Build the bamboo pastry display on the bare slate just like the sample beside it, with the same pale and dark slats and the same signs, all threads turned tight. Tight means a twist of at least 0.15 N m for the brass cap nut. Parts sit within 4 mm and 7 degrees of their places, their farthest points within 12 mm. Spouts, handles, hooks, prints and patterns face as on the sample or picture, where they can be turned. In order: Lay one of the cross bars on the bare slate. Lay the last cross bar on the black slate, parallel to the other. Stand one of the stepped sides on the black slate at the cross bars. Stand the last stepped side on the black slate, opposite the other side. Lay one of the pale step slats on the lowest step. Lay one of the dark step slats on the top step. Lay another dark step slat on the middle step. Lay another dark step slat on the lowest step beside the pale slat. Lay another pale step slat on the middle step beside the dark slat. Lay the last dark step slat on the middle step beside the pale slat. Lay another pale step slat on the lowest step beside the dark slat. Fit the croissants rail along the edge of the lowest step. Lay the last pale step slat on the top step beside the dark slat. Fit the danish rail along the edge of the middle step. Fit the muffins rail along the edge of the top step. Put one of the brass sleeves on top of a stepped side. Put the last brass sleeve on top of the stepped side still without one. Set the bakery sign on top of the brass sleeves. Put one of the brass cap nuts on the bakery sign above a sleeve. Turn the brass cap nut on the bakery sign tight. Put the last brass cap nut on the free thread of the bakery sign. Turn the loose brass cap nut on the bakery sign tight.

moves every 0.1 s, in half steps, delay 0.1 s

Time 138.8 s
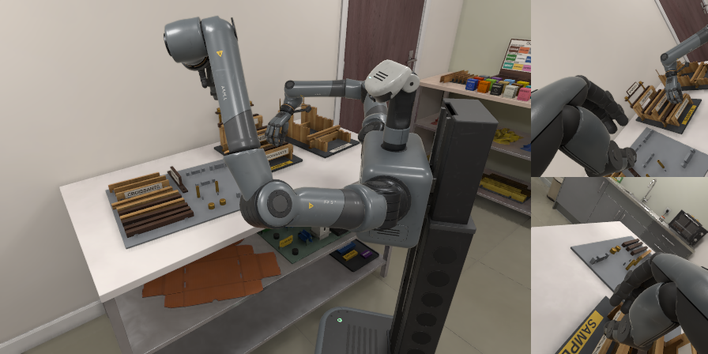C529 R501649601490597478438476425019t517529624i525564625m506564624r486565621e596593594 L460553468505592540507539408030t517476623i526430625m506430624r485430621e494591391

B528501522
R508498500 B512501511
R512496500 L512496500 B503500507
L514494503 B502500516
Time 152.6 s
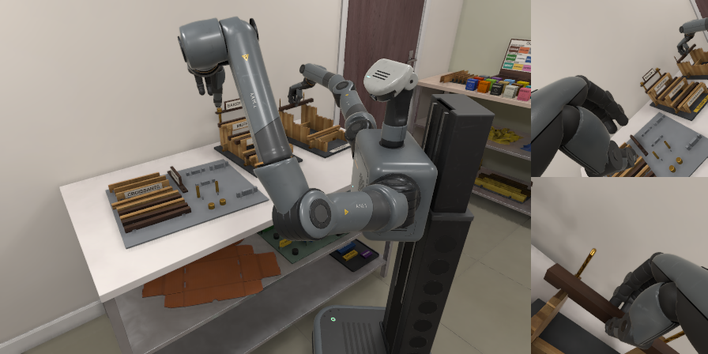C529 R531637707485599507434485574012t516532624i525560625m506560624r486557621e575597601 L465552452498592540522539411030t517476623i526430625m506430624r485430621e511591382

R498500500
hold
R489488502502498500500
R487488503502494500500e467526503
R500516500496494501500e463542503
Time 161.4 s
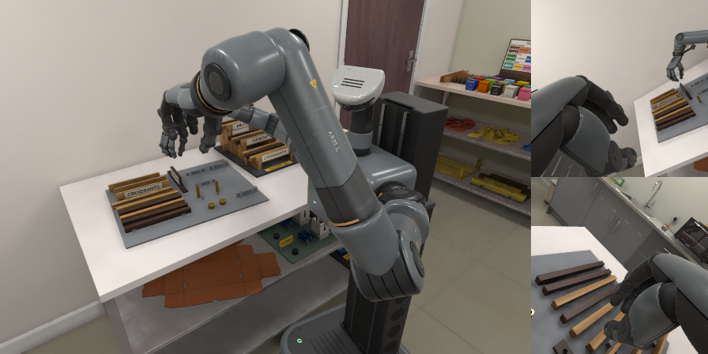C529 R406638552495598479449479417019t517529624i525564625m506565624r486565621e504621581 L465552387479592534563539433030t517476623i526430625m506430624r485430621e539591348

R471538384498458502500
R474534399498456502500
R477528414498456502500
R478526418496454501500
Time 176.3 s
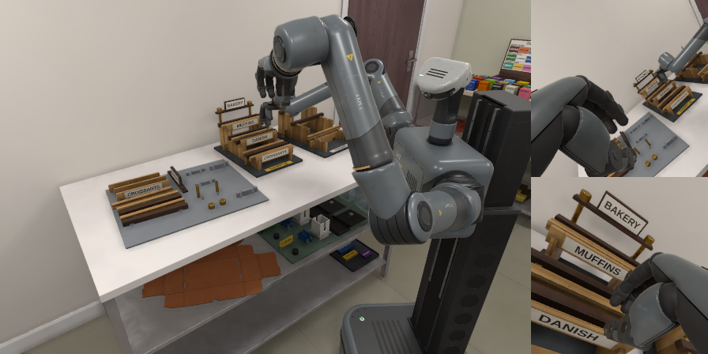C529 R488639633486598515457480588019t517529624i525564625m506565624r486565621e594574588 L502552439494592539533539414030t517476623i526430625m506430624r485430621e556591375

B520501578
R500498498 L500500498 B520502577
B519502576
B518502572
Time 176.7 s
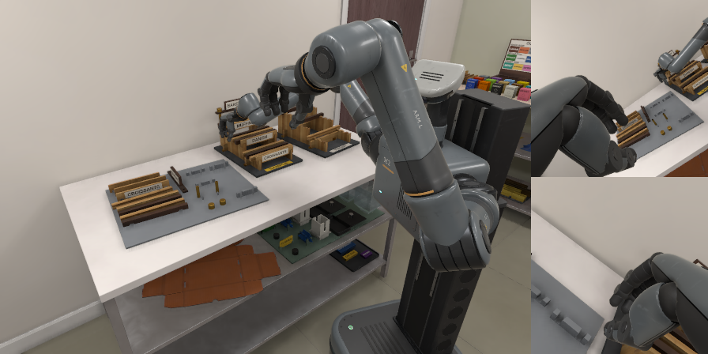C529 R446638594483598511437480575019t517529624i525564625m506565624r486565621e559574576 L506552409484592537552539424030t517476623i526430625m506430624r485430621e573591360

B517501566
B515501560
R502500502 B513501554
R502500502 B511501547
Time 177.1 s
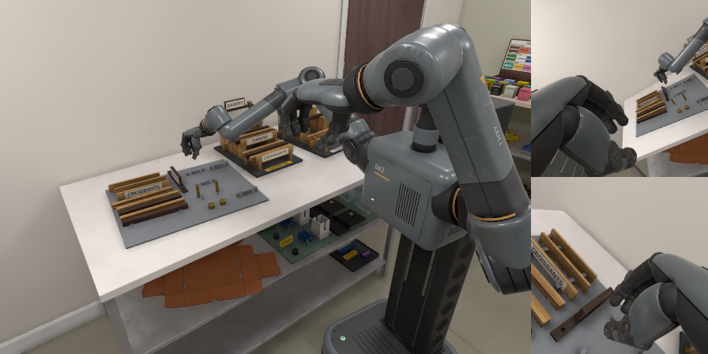C529 R421638557481598508424480562019t517529624i525564625m506565624r486565621e532574558 L513553386478592533565539435030t517476623i526430625m506430624r485430621e591591350

R502500502 L502498502 B509501538
R501500504 B507501528
L499498504 B504501518
R501500504 L499500504 B501501508
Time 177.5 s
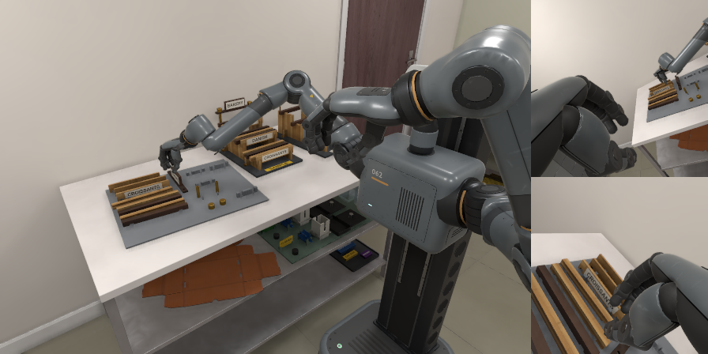C529 R407638527480598505416480551019t517529624i525564625m506565624r486565621e519574546 L522552370473592530574539445030t517476623i526430625m506430624r485430621e602591346

L499500504
R501500504
hold
hold
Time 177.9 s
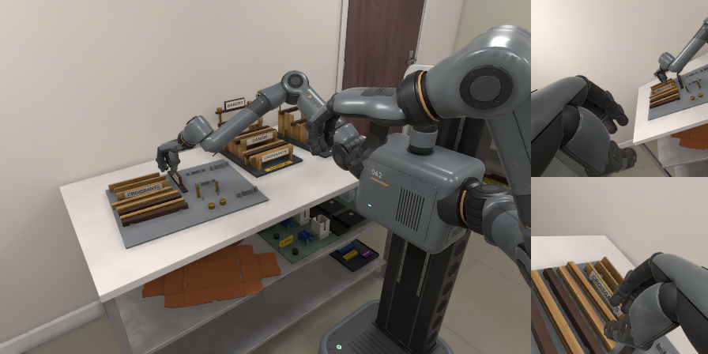C529 R406639526480598505416480550019t517529624i525564625m506565624r486565621e519574545 L523552370473592530574539446030t517476623i526430625m506430624r485430621e602591346

R500498498
hold
hold
hold
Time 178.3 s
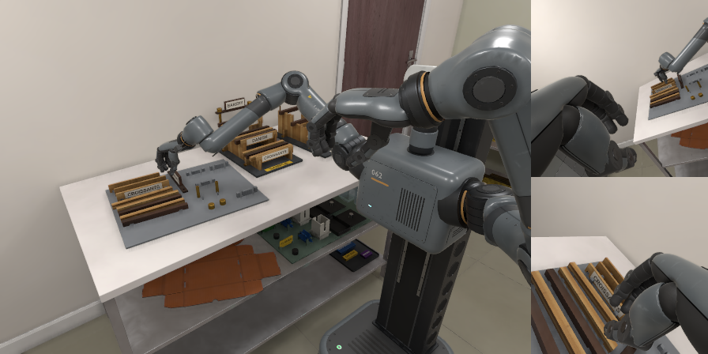C529 R406638525480598505416480550019t517529624i525564625m506565624r486565621e518574545 L523553370473592529574539446030t517476623i526430625m506430624r485430621e603591346

hold
B500500500
Re498520518
R500498502e495542536
R499498504e494552540
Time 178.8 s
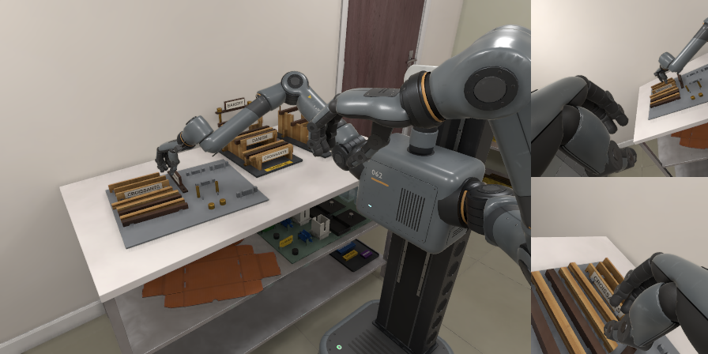C529 R406638524480598505416480550019t517529624i525564625m506565624r486565621e518576546 L523553369473592529574539446030t517476623i526430625m506430624r485430621e603591346

Re493550533
R502500502e494544527
Re494536519
hold
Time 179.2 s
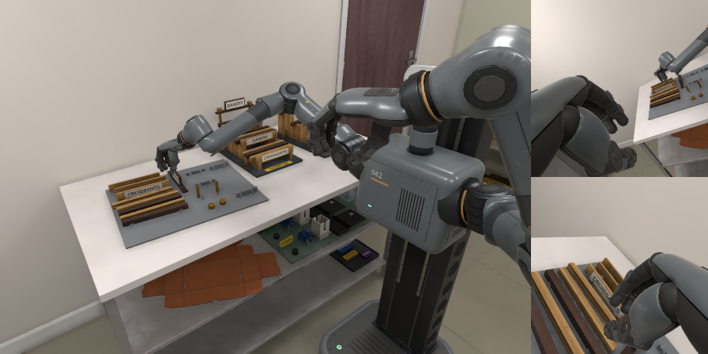C529 R406638525480598505415481550019t517529624i525564625m506565624r486565621e517586554 L523552370473592529574539446030t517476623i526430625m506430624r485430621e603591346

R500500500500502500500e496518507
R495510497502512502500e477562512
R486528487501526504500e449620502
R475556474502542502500e425652468
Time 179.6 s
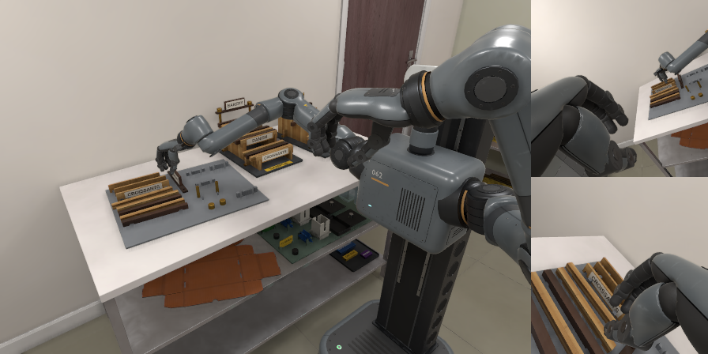C529 R406639524480598506417480552019t517529624i525564625m506565624r486565621e515594556 L523552370473592529574539446030t517476623i526430625m506430624r485430621e603591346

R467578461504558503500
R468584448505560503500
R473580452507552504500
R484566468505538503500
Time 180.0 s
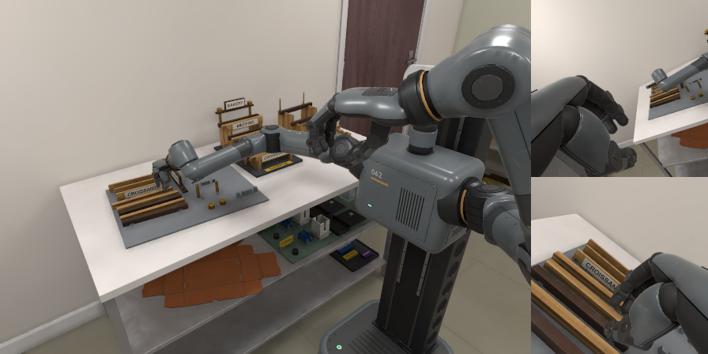C529 R399653517482597515442477578019t517529624i525564625m506565624r486565621e498623542 L523553370473592529574539446030t517476623i526430625m506430624r485430621e603591346

R491552482504522503500
R497532495
R500514500500502500500
hold
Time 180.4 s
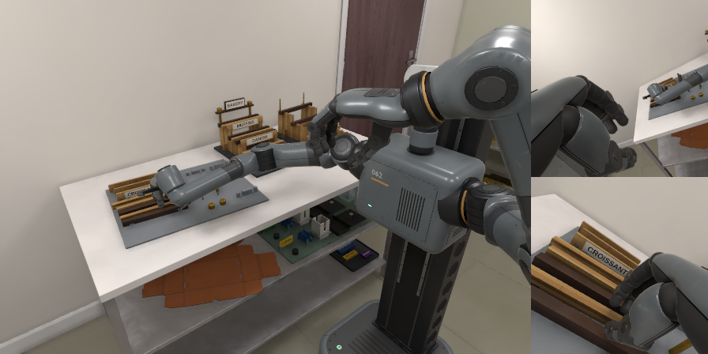C529 R397664511484596522458473587019t517529624i525564625m506565624r486565621e492631529 L523552369473592529574539446030t517476623i526430625m506430624r485430621e603591346

R500500500
hold
R500506498
R502516492500498498500
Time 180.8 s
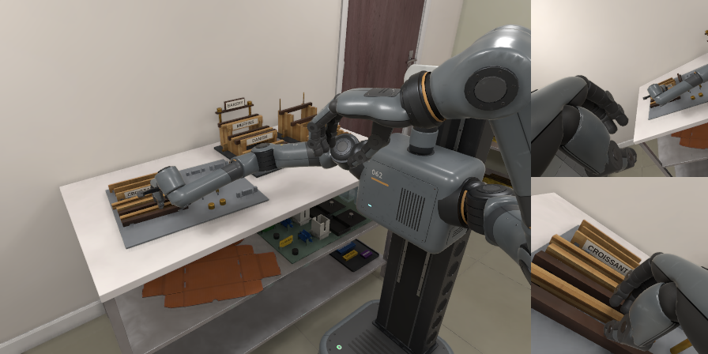C529 R397664512484596521458474587019t517529624i525564625m506565624r486565621e492631529 L523552369473592529574539446030t517476623i526430625m506430624r485430621e603591346

R502524488
R502524492
R501524496
R500522498
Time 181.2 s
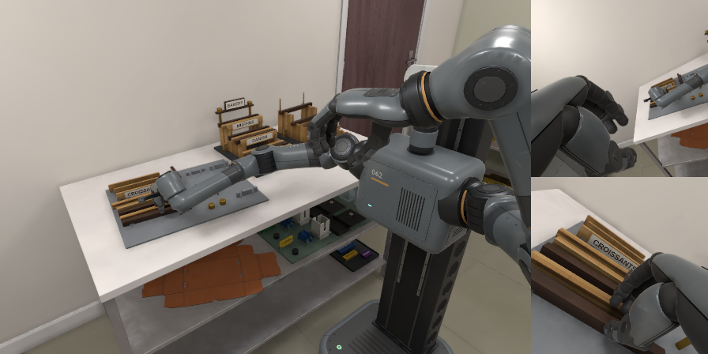C529 R397669510485596521457474586019t517529624i525564625m506565624r486565621e492633528 L523553369473592529574539446030t517476623i526430625m506430624r485430621e603591346

R502516498
R503510496
R503506495
hold
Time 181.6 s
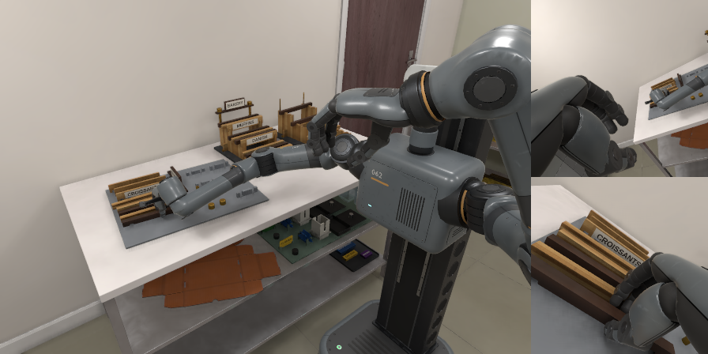C529 R397672509484596521457474586019t517529624i525564625m506565624r486565621e493634527 L523552370473592529574539446030t517476623i526430625m506430624r485430621e603591346

hold
Rt500504499i500498500m500498500r500498500
Rt500506499i500495500m500496500r500495500
Rt500506500m500496500
Rt501500500i500500499m500495500r500498500
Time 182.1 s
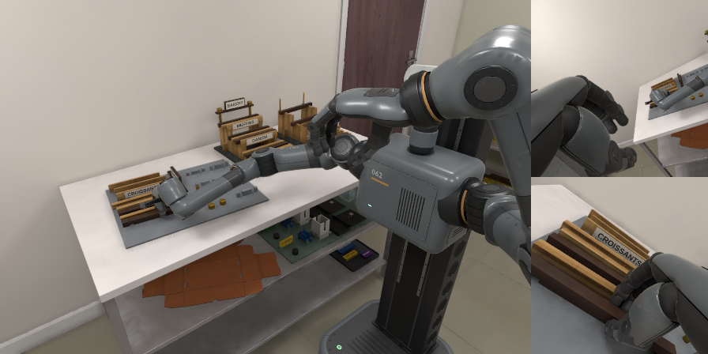C529 R398673509484596521457474586017t517530624i525563625m506564624r486564621e493635527 L523552370473592529574539446030t517476623i526430625m506430624r485430621e603591346

Rt501505499i500497499m500500499
R500502500t501513496i499493498m500499499r500498499
Rt502521493i499489497m500497498r500497499
Rt502521492i499489496m500495498
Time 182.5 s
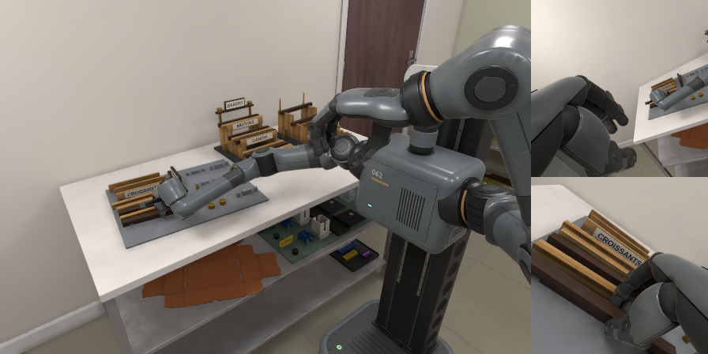C529 R398673509485596521457474586014t517531624i525561625m506562624r486561621e493635527 L523552370473592529574539446030t517476623i526430625m506430624r485430621e603591346

Rt502521493i499488496m500494498
Rt502520493
hold
hold
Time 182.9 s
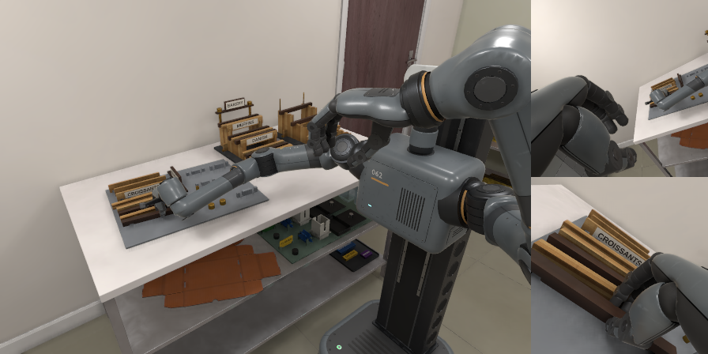C529 R398673509485596521457474586012t517533623i525561625m506561624r486561621e493635527 L523552370473592529574539446030t517476623i526430625m506430624r485430621e603591346

hold
Re502508498
Re503518495
R500492502 L505500503500500498500
R500474502 L522502515501500496500
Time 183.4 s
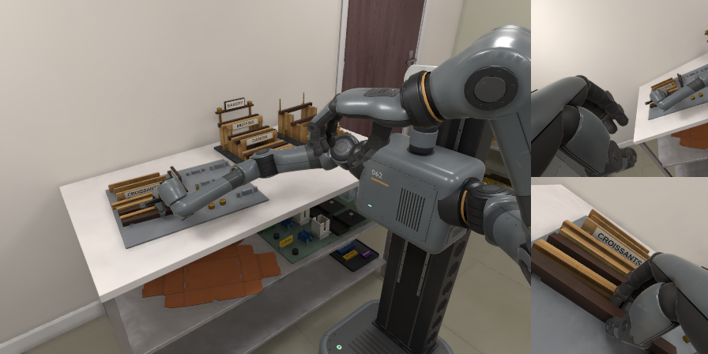C529 R398673509484596521457474586012t517533623i525561625m506561624r486561621e493636527 L523552370473592529574539446030t517476623i526430625m506430624r485430621e603591346

R507448507 L543502527504500493500
R522422523 L569504543507500485500
R542412545500498502500 L587506553508500481500
R563424570502496502500e542456596 L594506560508500479500e559504492
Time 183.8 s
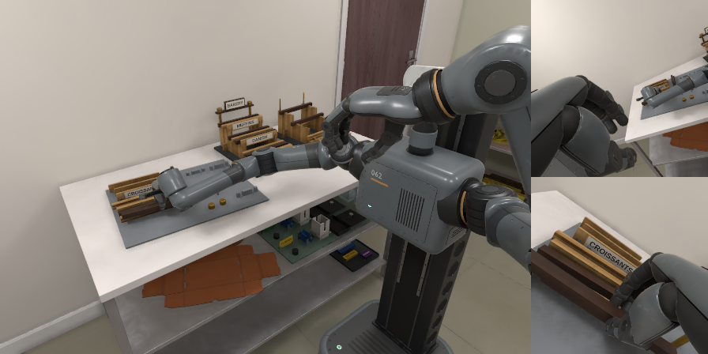C529 R399663511485596521457474586012t517533623i525561625m506561624r486561621e493634530 L532553375479592532577536447030t517476623i526430625m506430624r485430621e608592344

R573442582502496500500e556458603 L588506557510498482500
R570460578 L570504545507500485500
R564474568502498500500 L552504533506500489500
R559482563502496500500e564468568 L536504522506500491500
